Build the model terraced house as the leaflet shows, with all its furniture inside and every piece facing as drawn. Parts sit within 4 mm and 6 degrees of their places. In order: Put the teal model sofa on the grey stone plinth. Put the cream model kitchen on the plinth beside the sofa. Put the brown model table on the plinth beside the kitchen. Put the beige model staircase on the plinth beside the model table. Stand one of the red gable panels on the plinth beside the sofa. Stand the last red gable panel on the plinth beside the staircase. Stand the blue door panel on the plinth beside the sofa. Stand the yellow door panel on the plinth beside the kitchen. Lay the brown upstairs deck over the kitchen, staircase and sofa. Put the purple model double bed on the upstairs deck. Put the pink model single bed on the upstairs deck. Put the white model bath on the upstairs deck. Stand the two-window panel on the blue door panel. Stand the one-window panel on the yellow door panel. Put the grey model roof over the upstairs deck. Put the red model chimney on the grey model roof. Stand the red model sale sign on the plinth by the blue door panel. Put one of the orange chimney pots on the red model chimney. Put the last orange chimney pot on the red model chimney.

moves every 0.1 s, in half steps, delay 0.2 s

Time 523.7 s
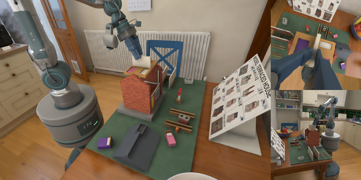C535 R498571418537590479454498411011e387479416

R496558498
R498564499
R497566501
R497564501
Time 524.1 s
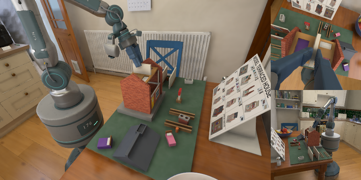C535 R498583417537590479454498411011e393479417

R497560501
R496552500
R496542500
R496532500
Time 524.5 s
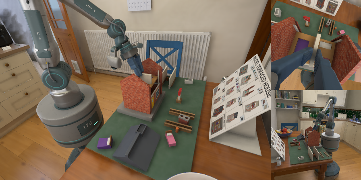C535 R498597418537590479454498411011e401480418

R498520499
R498510499
R496506498
R496504500
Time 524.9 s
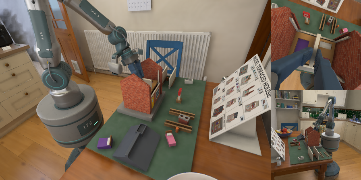C535 R498603418537590479454498411011e405480419

hold
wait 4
R498500499500500500514
R498500499500500500509
hold
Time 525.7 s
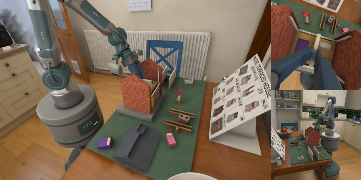C535 R498603418537590479454498411011e405480419

hold
R498490499
R496480498
R496460498
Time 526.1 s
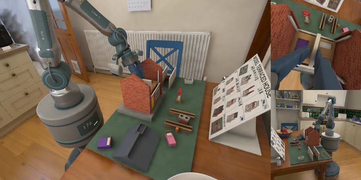C535 R498603418537590479454498411020e405480419

R496438500500502500500
R491418491501508503500
R480406480504514506500
R466408463508520508500
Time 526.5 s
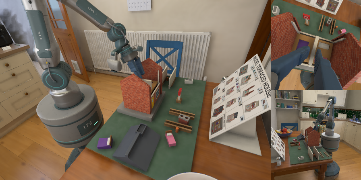C535 R497591417536591478452498412020e397479417

R451422443509524510500
R439442425508526512500
R433460415509528510500
R427478413509528510540
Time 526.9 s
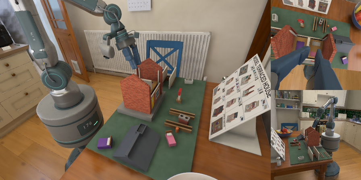C535 R490576408528594478441499419020e384479416

R423490411509528510540
R424496409509528510540
R424498409509528510540
R424504409509528510540
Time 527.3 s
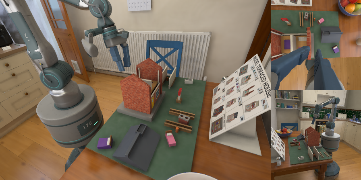C535 R476572390518597481426500432025e376480419

R424510409509528510526
R427522413509528509500
R432538417510528507500
R436556423510528507500
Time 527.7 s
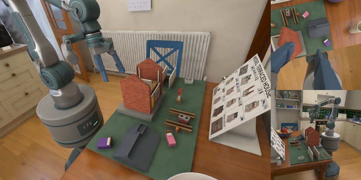C535 R461574371508599487415501448082e378480423

R442572433511528509500
R453586444512528508500
R461598454511528505500
R468606468511528505500
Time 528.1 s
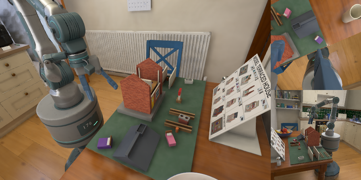C535 R449586356502600496406501466084e389479417

R475608478511528505500
R481606483512526503500
R487598490510524502500
R491586496506518501500
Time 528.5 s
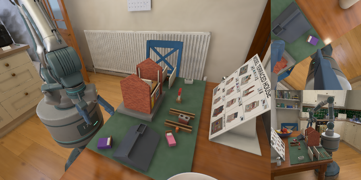C535 R443608349500600506401501485084e402481399

R496570500504512500500
R497552501503508499500
R497538501502506501500
R498526504
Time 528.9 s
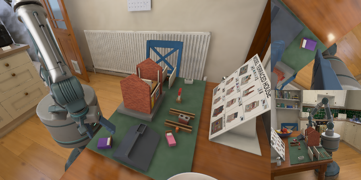C535 R442626348500599512400501497084e410486386

R499516502
R499506502
hold
R499498502
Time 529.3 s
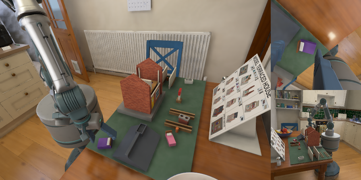C535 R442631348500599512400500499084e413487383

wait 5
R500498504
hold
R501498503
hold
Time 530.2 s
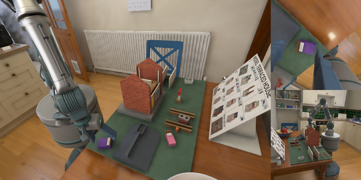C535 R442631348500599512400500499084e413487383

hold
R499504502
R499510502
R501520503
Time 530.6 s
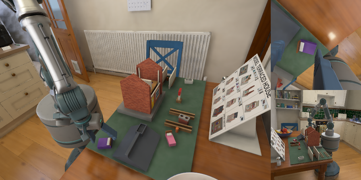C535 R442632348500599512400500499084e413487383

R501530503
R502536501
R502532501
R501522503
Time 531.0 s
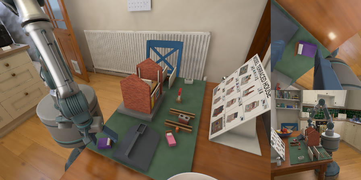C535 R443638348500599512400500499084e417490378

R501514503
R499506502
hold
hold
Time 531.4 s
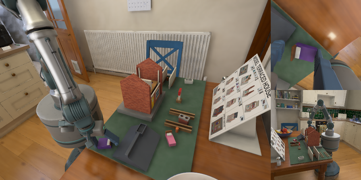C535 R443642348500599512400500499084e419492375

R499498502498500499474
hold
hold
hold
hold
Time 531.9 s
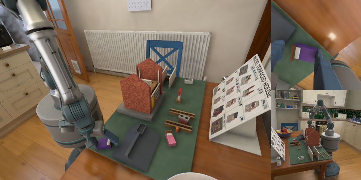C535 R443642348500599512400501499078e419492375

hold
hold
R499498502500500500492
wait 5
R499488502
R499474502
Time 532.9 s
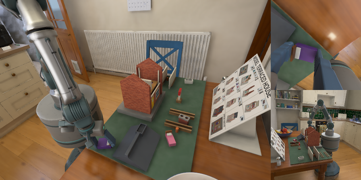C535 R443642348500599512400500499065e419492375

R501450503500502500500
R501428503
R502408505500504500500
R503396508500508500500
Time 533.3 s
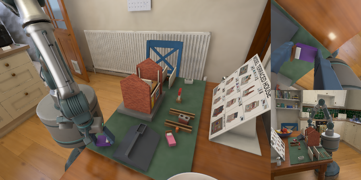C535 R443632348500599511400500500065e414488382

R506390511503508499500
R509390515503508499500
R512394518502508501500
R515394524500510500500
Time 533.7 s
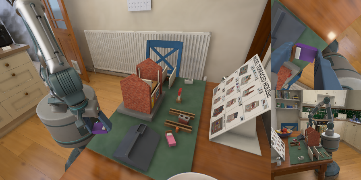C535 R444610350502599511400501506065e402481399

R519396530502510501500
R524400539503508499500
R532408547503508499500
R538414556503508499500
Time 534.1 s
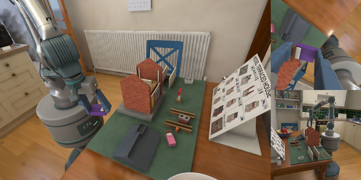C535 R448589356502599511401501513065e393479412

R544426568502508501500
R552440576503508499500
R557458582501510498500
R559474588503510499500
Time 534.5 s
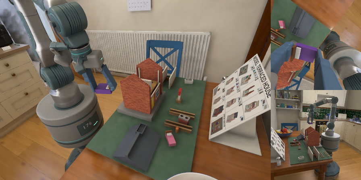C535 R457573369502599510402500519065e386479419

R562488593503508499500
R562496593503508497500
R562498593503508497500
R562500591503508497500
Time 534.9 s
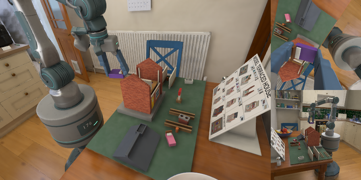C535 R470570388503600510403500526065e385479418

R562504591503510499500
R562512591503510499500
R561524590503508499500
R556536586503508497500
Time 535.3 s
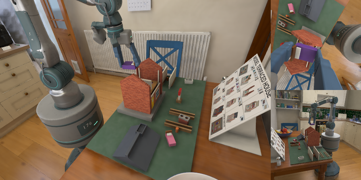C535 R483571407503600509405500532065e391479416

R553552578503510497500
R548566569503510499500
R538580556501508498500
R528588545501508498500
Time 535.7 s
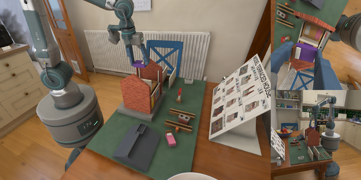C535 R494582423504599510408500539065e404480416

R517586530502508496500
R510580517503506499500
R505568509503504499500
R502554505501502498500
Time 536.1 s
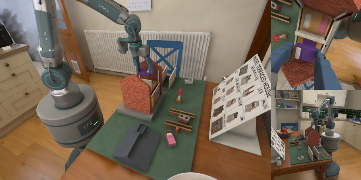C535 R498599430505599510410500543065e416482418

R499540502
R496530500
R498518499500502500500
R498508499
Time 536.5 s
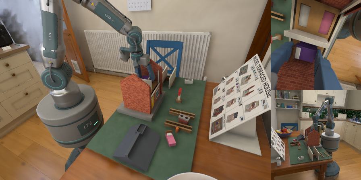C535 R499609431505599510410501544065e422484419

hold
hold
hold
hold
hold
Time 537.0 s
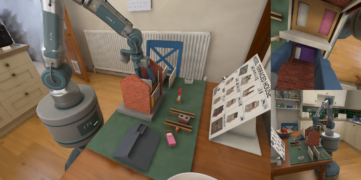C535 R499611431505599510411500545065e423485419

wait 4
R496498498
hold
hold
R496496498
hold
hold
R497500501500498500500
R497504501499498502500
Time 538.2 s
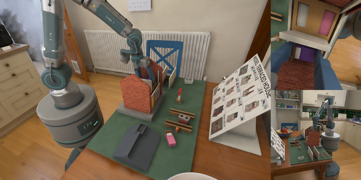C535 R499611431505599510411500545065e423485419

R497506501
R496506498
R496504498
R498504499
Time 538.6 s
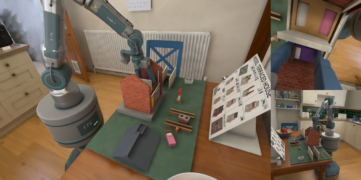C535 R498612431504599509410499544065e425485419

hold
hold
hold
hold
hold
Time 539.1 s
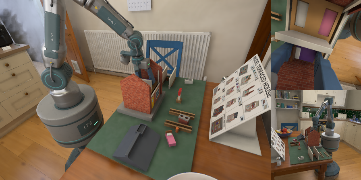C535 R499613431504599509410500544065e425485419

R496498500502500501514
R496498500502500501511
R496498498500500500500
R498498499
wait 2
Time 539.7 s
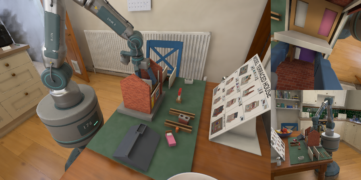C535 R498613431504599510410499544076e425485419

R497492501
R497482501
R497462501
R498440499
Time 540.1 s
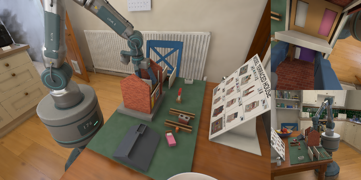C535 R498612431504599510410499544076e424485419

R499420493499498497500
R501406483501494498500
R507406464503490499500
R515418441503486499500
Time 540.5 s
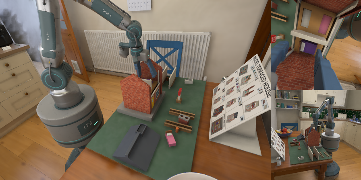C535 R499596429505599510409500542076e415482418

R520436421503484499470
R524454408503486499500
R524472401502486501500
R526484398500486500500
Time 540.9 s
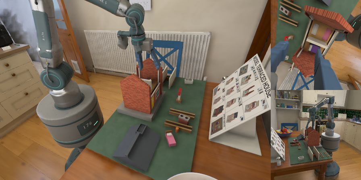C535 R503582414505599513406500533060e413482414

R527492396501486498500
R527496396501486498500
R527502396501486498500
R526506398501486498500
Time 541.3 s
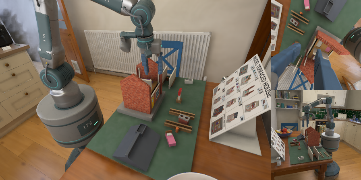C535 R510580393503599516403500523046e421484407

R525514399503486499500
R524524401503486499500
R524540408501486498500
R520556415501486498500
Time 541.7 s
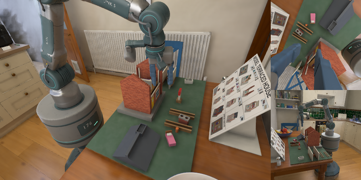C535 R516583371502598519401500512046e432490397

R517570427501486498500
R516582439501486498500
R512590453500486500500
R509598465500486500500
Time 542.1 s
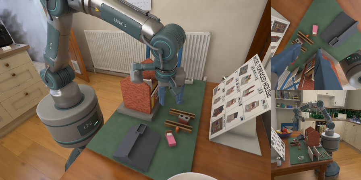C535 R520598355501598521400500501046e443499386

R504596476503486499500
R502588486503488499500
R501574492501492498500
R499560497498494499500
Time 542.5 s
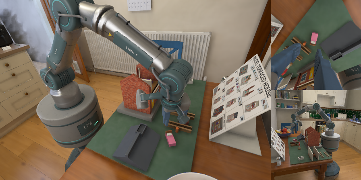C535 R522618349498597524400500491046e452510378

R498546499498496499500
R497534501
R497522501
R498512499
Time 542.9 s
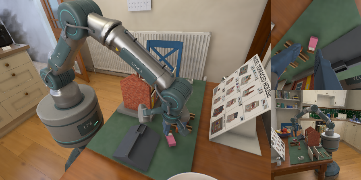C535 R522629349497597523401500488046e455514376

R498506499
hold
hold
hold
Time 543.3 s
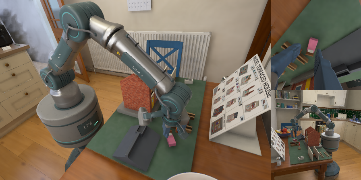C535 R522631349498597523401500488046e456515375

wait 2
R499502502
R499508502
R499520502
R499530502
R501534503
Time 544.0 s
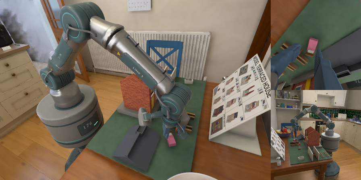C535 R522633349497597523401500488046e457516375

R501532503
R500524500
R500514500
hold
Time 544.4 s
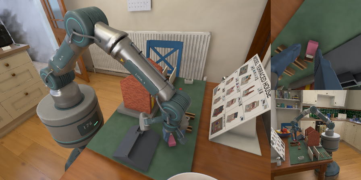C535 R523640349497597523401500488046e459520374

hold
R497498501500500500474
hold
hold
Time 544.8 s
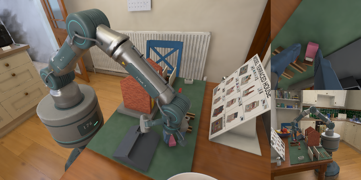C535 R523642349498597523401500488046e460520374

hold
hold
hold
hold
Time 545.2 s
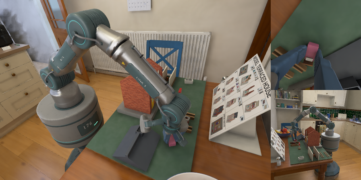C535 R523642349497597523401500488029e460520373

hold
R498484499
R498468499500502500500
R499440502501516498500
R498420504501536498500
R498404504500558500500
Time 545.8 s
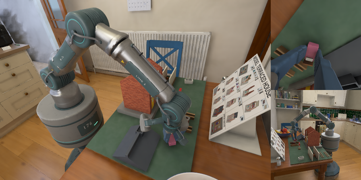C535 R523638349498597523401500490029e457517375

R498402504502572501500
R499402506502580501500
R498402510503582499500
R496402514501582498500
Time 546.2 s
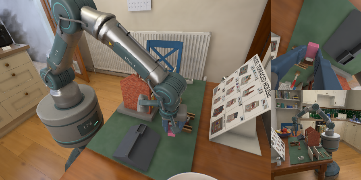C535 R523618350508597522406501534029e447504380

R493402515500580500500
R490404517502580501500
R488404523503582499500
R485406528503582499500
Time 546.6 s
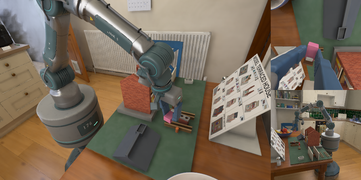C535 R522598352520597513442501582029e434493390

R482410536500582500500
R477418542502582501500
R474424550502582501500
R468432558502582501500
